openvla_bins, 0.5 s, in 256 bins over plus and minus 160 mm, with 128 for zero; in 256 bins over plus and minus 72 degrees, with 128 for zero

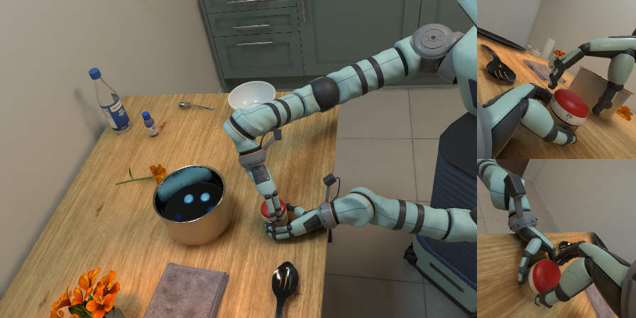R 80 110 1028, 20 69 70, 24 66 -72, 67, tips 12 0 105, 17 79 105, 3 80 106. L 92 144 1057, -69 -11 71, 59 -65 48, 56, tips 13 -3 105, 17 -71 105, 4 -72 105. Camera 874, -19 -69 -70

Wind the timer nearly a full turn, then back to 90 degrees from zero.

128 133 133 124 114 115 213 128 128 128 128 128 128 128 128 128 128 128 128 128 128 128 130 128 128 128 128 128 128 128 128 128
